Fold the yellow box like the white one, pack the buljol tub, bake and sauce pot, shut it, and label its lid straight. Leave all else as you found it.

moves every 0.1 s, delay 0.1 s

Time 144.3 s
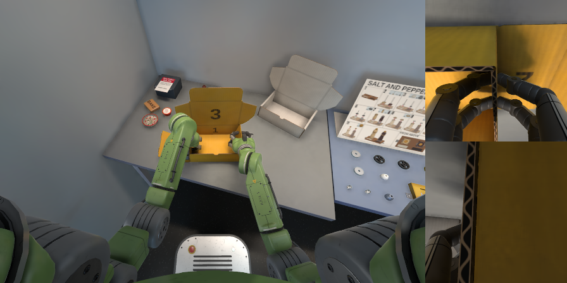C557 R532671369499556583400501499015t517487643i518518644m482509645r482487643e551642243 L476679362500595530400499503000t518506642i518492642m482493640r482507640e457631270 E500557

hold
hold
hold
hold
R502529501
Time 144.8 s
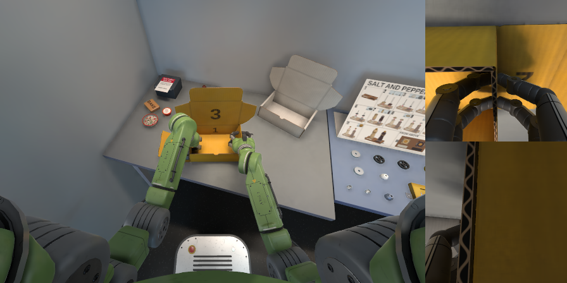C557 R532671369499556583400501499015t517487643i518518644m482509645r482487643e551642244 L476679362500595530400499503000t518506642i518492642m482493640r482507640e457631271 E500557

R502530501
hold
hold
hold
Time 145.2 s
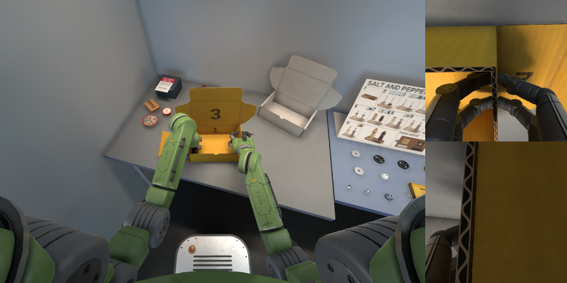C557 R532671369500556583400501499014t517487643i518517644m482508644r482487643e551642244 L476679362500595530400499503000t518506642i518492642m482493640r482507640e458631271 E500557

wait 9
Rt501509497i500484493m500480490r500516494
Rt501507498i500487495m500483492r500513496
Rt501505499i500489496m500485493r500510497
R502530501t501504499i500491497m500486494r500509498
Rt501503500i500492498m500488495r500508498
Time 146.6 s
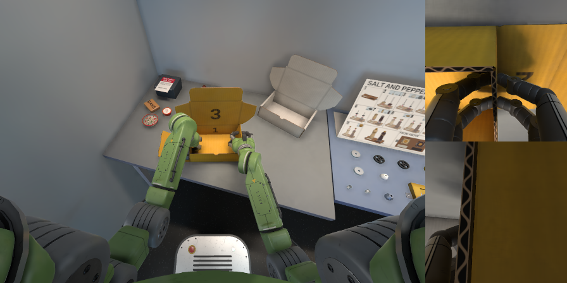C557 R532671369500556583400501499014t517487643i518517644m482509644r482487643e551642244 L476679362500595530400499503000t518506642i518492642m482493640r482507640e458631271 E500557

Ri500493498r500507499
Ri500494498m500489496
Rt501503499m500490496
Ri500496499m500491497r500507499
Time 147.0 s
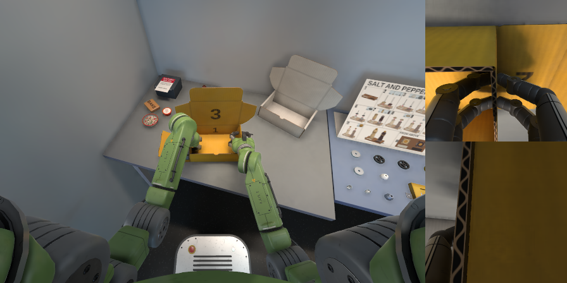C557 R532672369500557582400501499014t518486644i518515644m482508644r482486643e551642244 L476679362500595530400499503000t518506642i518492642m482493640r482507640e458631271 E500557

Ri500497499
hold
Rr500506498
hold
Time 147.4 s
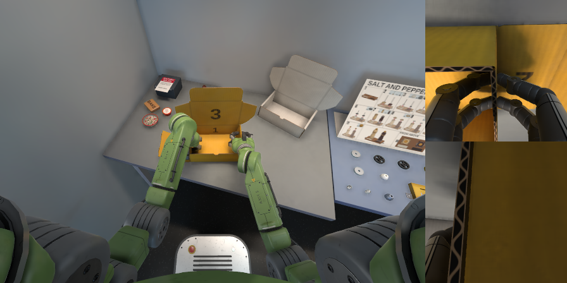C557 R532672369500557582400501500013t518485644i518514644m482508644r482486644e551642245 L476679362500595530400499503000t518506642i518492642m482493640r482507640e458631271 E500557

hold
hold
hold
hold
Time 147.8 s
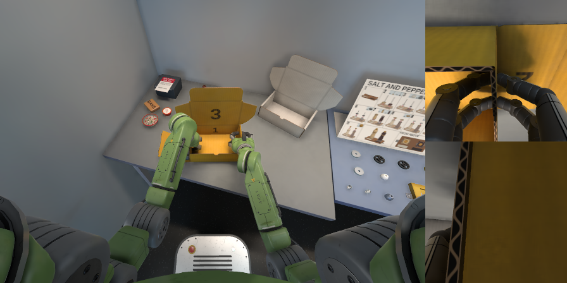C557 R532672369500557582400501500012t518485644i518513643m482507644r482486643e551642245 L476679362500595530400499503000t518506642i518492642m482493640r482507640e458631271 E500557

hold
hold
hold
R502523500t500502500m500495499r500504500
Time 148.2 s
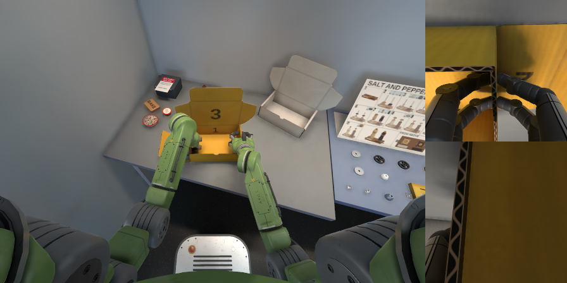C557 R532672369501558582400501500012t518485644i518513643m482507644r482486643e551642245 L476679362500595530400499503000t518506642i518492642m482493640r482507640e458631270 E500557

R501519501t500501500i500501500m500499500r500501500
R500516501t500499500m500501500r500499500
R500512501t500499500i500502500m500501500r500499500
R500511502t500499500m500501500r500499500
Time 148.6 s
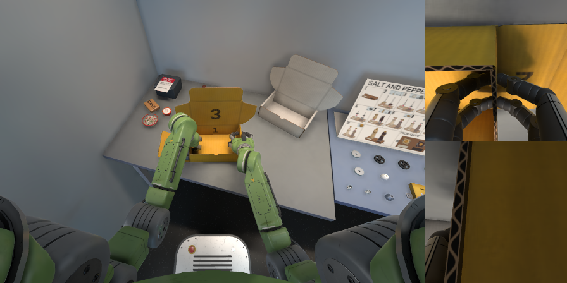C557 R532672368500558581400501500013t518484645i518513643m482508644r482484644e550642244 L476679361500595530400499503000t518506642i518492642m482493640r482507640e457631270 E500557

Ri500501500
R500509502i500501500
R500508502t500500499r500501499
R501506502
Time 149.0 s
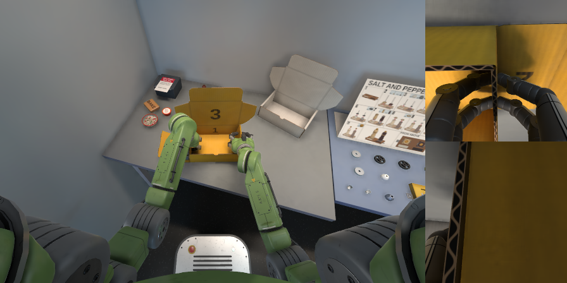C557 R532672368499559581400500499017t518483645i518515643m482509644r482482644e550642243 L476679361500595530400499503000t518506642i518492642m482493640r482507640e457631269 E500557

R501504502
R500502502r500502499
R500500501i500499500m500500499
R500498501
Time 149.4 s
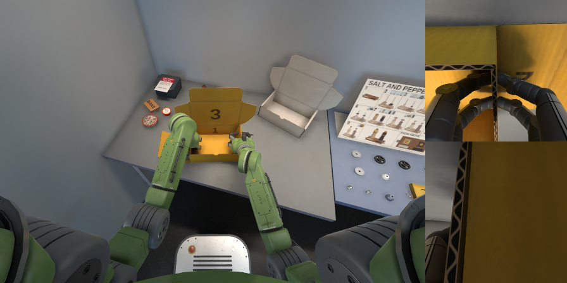C557 R532672367499558581400500499018t518482644i518516643m482510644r482482644e550642243 L476679360500595530400499503000t518506642i518492642m482493640r482507640e457631269 E500557

R500497502t500501500i500498500
R500496502
R500497501i500496499m500499500r500502500
R500499501
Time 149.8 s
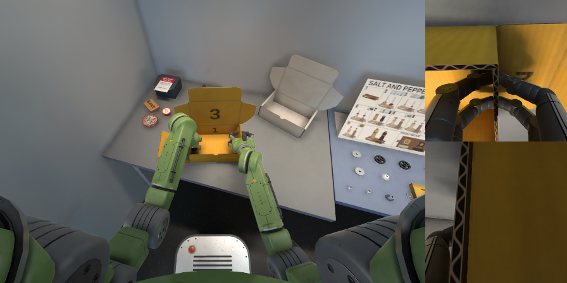C557 R532670367499557582400500499019t518483644i518518644m482510644r482483643e550642242 L476679360500595530400499503000t518506642i518492642m482493640r482507640e457631268 E500557

Ri500495498
Rm500498500
Ri500494498
Rt501497502i500503502m500505502r500495502
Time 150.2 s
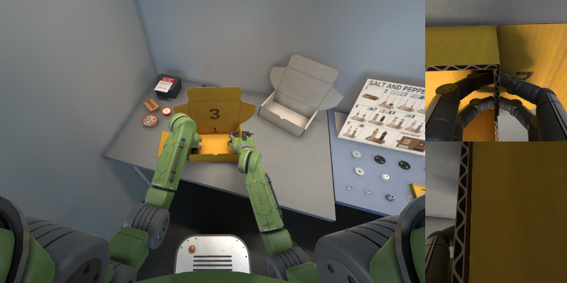C557 R532670367499557582400500499019t518483644i518517644m482510644r482484644e551641242 L476679360500595530400499503000t518506642i518492642m482493640r482507640e457631268 E500557

Rt501500503i500505503r500494503
Ri500505502m500505502
R500502502t500503501
Rt500506499
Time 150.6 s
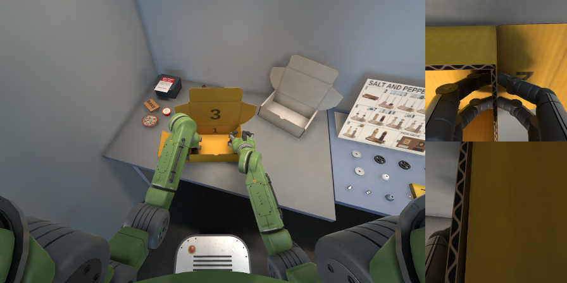C557 R532670367499557582400500499024t519482647i518522646m482515646r482479646e551641242 L476679360500595530400499503000t518506642i518492642m482493640r482507640e457631269 E500557

Rt500501499
Rt500507497i500490497m500490496r500510497
Rt500513495i500479493m500480492r500520493
Rt500520491i500471488m500473486r500528487
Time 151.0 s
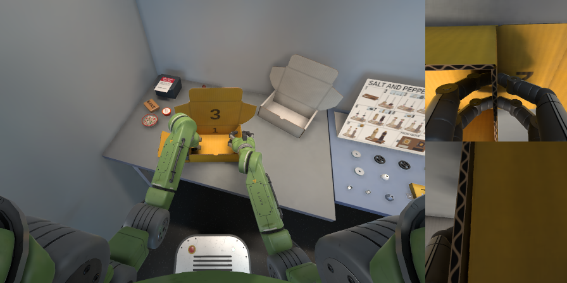C557 R532670367499557582400500499020t519484646i518520646m482511645r482482645e550642242 L476679360500595530400499503000t518506642i518492642m482493640r482507640e457631269 E500557

Rt500519491i500477490m500479489r500522490
Ri500483492m500480489
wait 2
R498502501t500522488i500477488m500473483r500526486
R498503501t500523488i500476487m500472482r500527485
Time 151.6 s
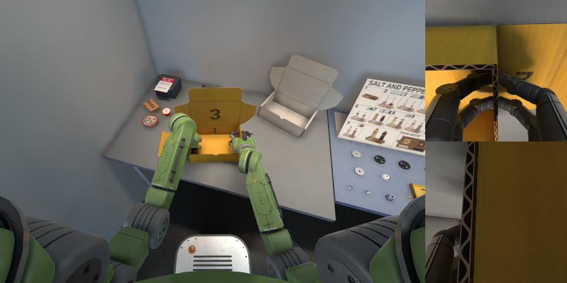C557 R532670367499557582400500499010t518487645i518513644m482507644r482487644e550642242 L475679360500595530400499503000t518506642i518492642m482493640r482507640e457631268 E500557

hold
Rm500472482r500527485
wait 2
Rt500520489i500479489m500474483r500525486
R498503500t500519491i500481491m500475485r500523488
R498504500
R498506501499500501500t500518491i500483492m500477486r500521489
R498508501t500517492m500477487r500521490
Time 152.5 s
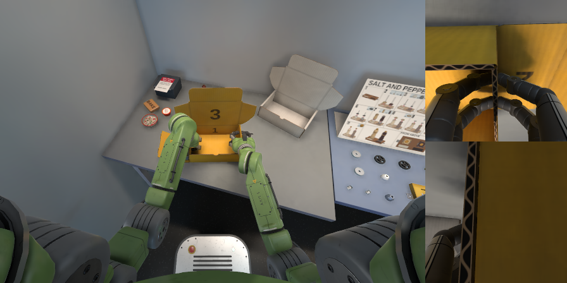C557 R532670368499556583400501499009t518488645i518512644m482507643r482487644e550642242 L475679360500595530400499503000t518506642i518492642m482493640r482507640e457631269 E500557

R498511500i500484493m500478487
R498513501r500520490
R498516501
R498518500i500481490m500480489
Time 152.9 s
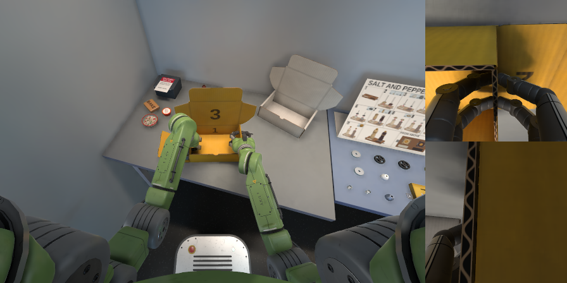C557 R532671368499556583400501498009t518488645i518512644m482507643r482487644e550642242 L476679361500595530400499503000t518506642i518492642m482493640r482507640e457631269 E500557

R498520500
R498522501
R498524500
hold
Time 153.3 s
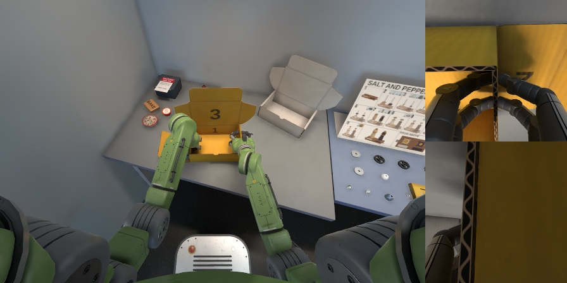C557 R532671369499555584400501499008t518488645i518512643m482507643r482487643e550642243 L476679361500595530400499503000t518506642i518492642m482493640r482507640e457631270 E500557

Ri500483492r500520491
hold
hold
R498525500
R498527500
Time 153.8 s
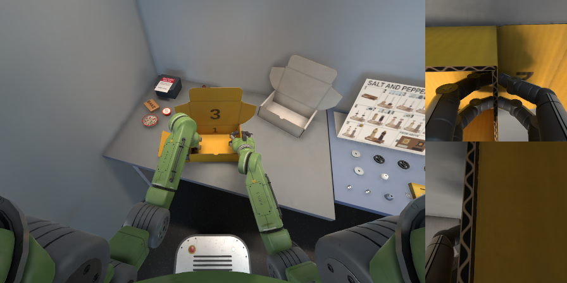C557 R532671369499555583400501499008t517488645i518511643m482507643r482487643e550642243 L476679362500595530400499503000t518506642i518492642m482493640r482507640e457631270 E500557

hold
R498527500
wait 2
R498529500
R498531500
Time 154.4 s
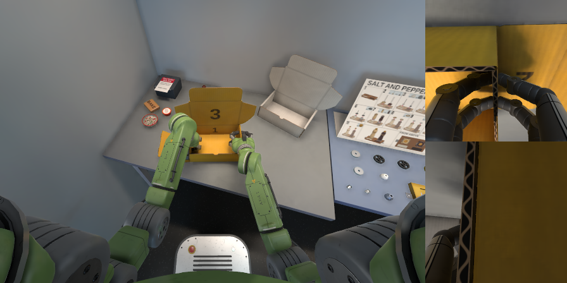C557 R532671369500555583400501499007t517488645i518511643m482507643r482487643e550642244 L476679362500595530400499503000t518506642i518492642m482493640r482507640e457631271 E500557

L498518498
hold
hold
hold
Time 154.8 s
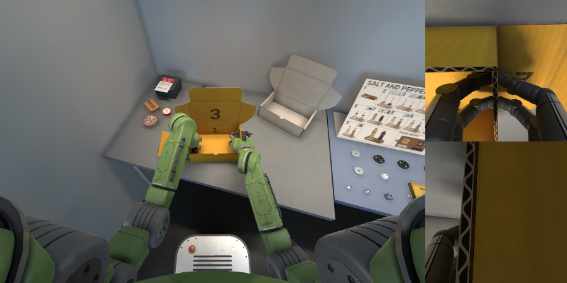C557 R532671370500555583400501499006t517488644i518510643m482507643r482487643e550642244 L476679362500595530400499503000t518506642i518492642m482493640r482507640e457631271 E500557

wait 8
Rt501513495i500488495m500485493r500515494
Rt501511495i500491496m500487494r500512495
Rt501509497i500493498m500490496r500510497
Rt501509497i500495498m500491496r500509497
Rt501508498i500497499m500493497r500508498
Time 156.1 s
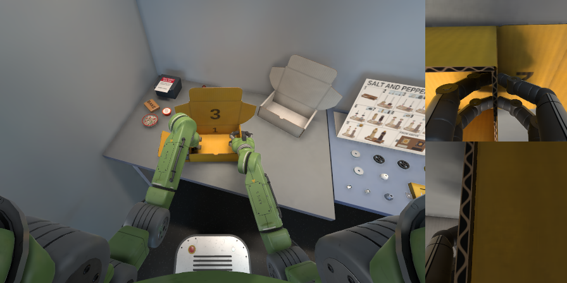C557 R532671369500555583400501499007t517487644i518510643m482507643r482487643e550642244 L476679362500595530400499503000t518506642i518492642m482493640r482507640e457631271 E500557

Ri500498499m500493498r500507498
Rt501507498m500494498
Ri500499500r500506499
Ri500500501m500495499
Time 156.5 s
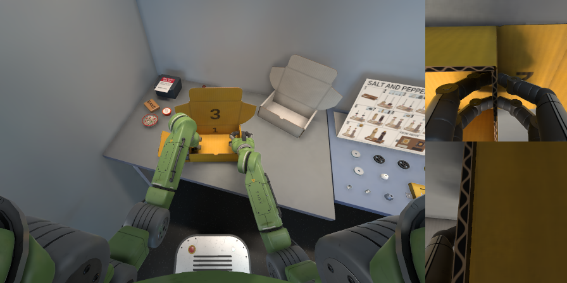C557 R532672369500557582400501499006t517487645i518509642m482507643r482486643e550642244 L476679362500595530400499503000t518506642i518492642m482493640r482507640e457631270 E500557

hold
Rt502507498i500501500
hold
hold
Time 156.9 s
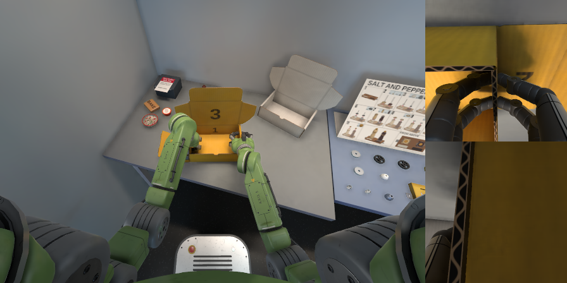C557 R532673369500557582400501500007t517486645i518509643m482507643r482486644e550642244 L476679362500595530400499503000t518506642i518492642m482493640r482507640e457631270 E500557

R498520500t501509497i500498499m500493497r500509497 Lt500496499i500511495m500509495r500491496
R498516500t501511496i500495498m500490496r500512496 Lt500499500i500504499m500503499r500497499
Ri500494498 Lt500501500i500499500m500499500r500501500
R498516500t501512495m500490495 Lt500502500m500499500
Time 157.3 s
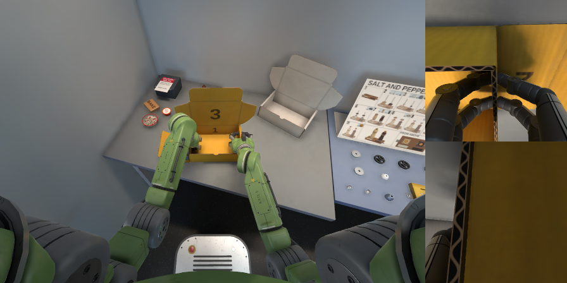C557 R532672368500558582400501499006t517486645i518508642m482507643r482486644e550642244 L476679361500595530400499503000t518506642i518492642m482493640r482507640e457631270 E500557

Ri500496498 L498514498t500503501i500499500m500498500r500502500
L498508498498500500500i500498501m500498500r500502500
L498496498495500500500t500511503i500492503m500493502r500508502
L499482500492499500500t501519505i500484505m500487504r500514504
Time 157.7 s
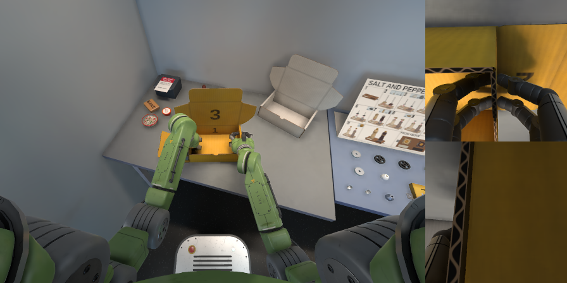C557 R532672368500557582400501499005t517486645i518507642m482507643r482486644e550642243 L475679360500596529400499503000t517506641i518490641m482490641r482509640e457631269 E500557

L499465503488498500500t501517504m500487505r500513505
L498457502484497500500t501509503r500509504
L493458502484497500500i500496501m500495502r500505502
L484467502486498499500m500497501r500503501
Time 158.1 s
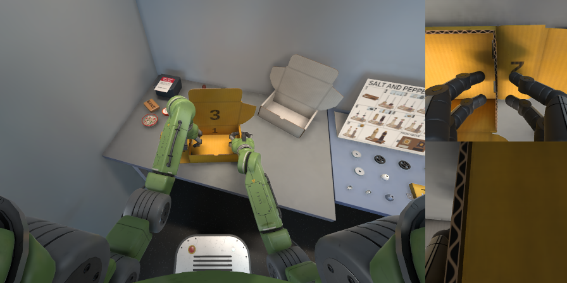C557 R532672368500557582400501499005t517487645i518507642m482507643r482486644e550642242 L475666359500599513400500501033t518525646i518476646m482477645r482523645e459621278 E500557

L470485502491499499500
L458502502
L453511500
L453511500499500501500
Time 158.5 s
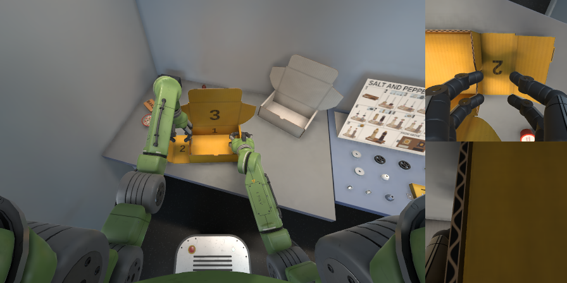C557 R532672368499557582400501499005t517487645i518508642m482507643r482486644e550642242 L463658359501600500400501499035t518525647i518475646m482475646r482525646e455613285 E500557

L458510500m500499500
L466508501
L481506501
hold
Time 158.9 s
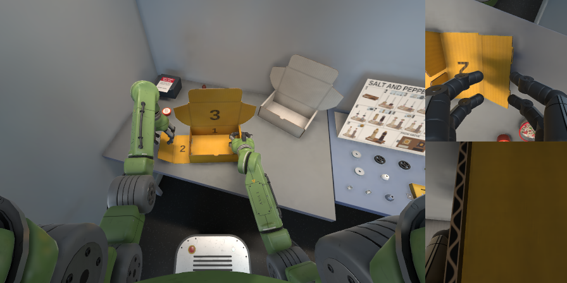C557 R532672368499557582400501499005t517487645i518507642m482507643r482486644e551642242 L446661358500600499400500499035t518525647i518475646m482474646r482525646e449616285 E500557

hold
hold
hold
hold
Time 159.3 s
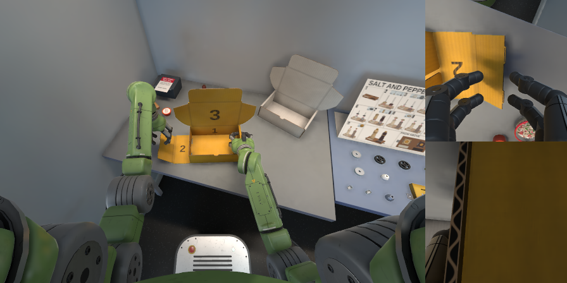C557 R532672368499557582400501499005t517487645i518507642m482507643r482487644e550642242 L444662359500600499400500499035t518525647i518475646m482474646r482525646e449616285 E500557

L499503502
L499504503
hold
hold
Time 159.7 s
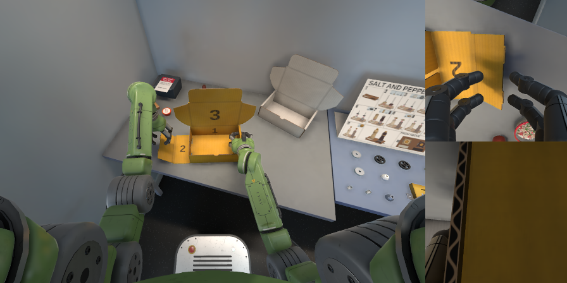C557 R532672368499557582400501499005t517487645i518507642m482507643r482487644e551642242 L444663359500600499400500499035t518525647i518475646m482474646r482525646e449616285 E500557

L500502501t500499499
L499508501t500494499i500504500m500504500r500496500
L498515500t500495500
L496522499m500504500
L496526499500499500500t500497500i500504500m500504500r500496500
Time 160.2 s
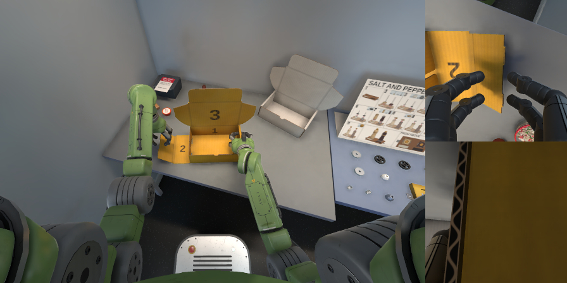C557 R532672368499557582400501499005t517487645i518507642m482507643r482487644e550642242 L443666359500600499400500499028t518521646i518477646m482476646r482523646e449618284 E500557

L499524499i500504500m500504500r500496500
L504517499t500496499i500504499m500505499r500496499
L510505500t500492497i500511496m500511496r500489496
L513495501t500494498i500507498m500507498r500493498
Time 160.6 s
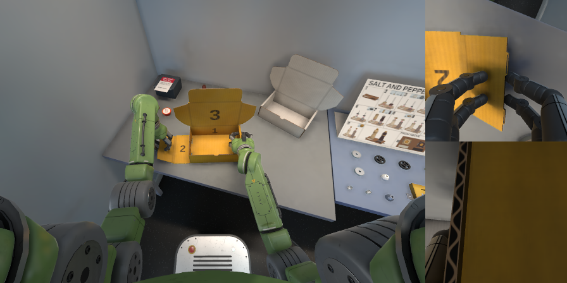C557 R532672368499557582400501499005t517487645i518507642m482507643r482487644e551642242 L443675358500600499400500498021t518518646i518481646m482481646r482519646e449622282 E500557

L516493502t500493498i500506498m500506498r500494498
L517494502t500495499i500505499m500505499r500495499
L518497502t500495499i500506499m500506499r500494499
L518500502i500504499m500504499r500496499
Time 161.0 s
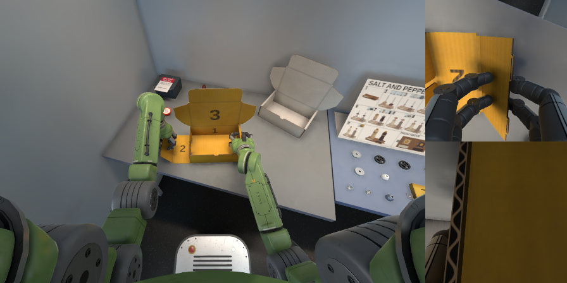C557 R532672368499557582400501499005t517487645i518507642m482507643r482487644e551642242 L449672358500600499400500498007t518512644i518489643m482489644r482512644e451620283 E500557

L516503502t500499501i500500501m500500501r500499501
L513504502i500497502m500497502r500501501
L508504501t500501501i500496502m500496502r500502501
Lr500501501
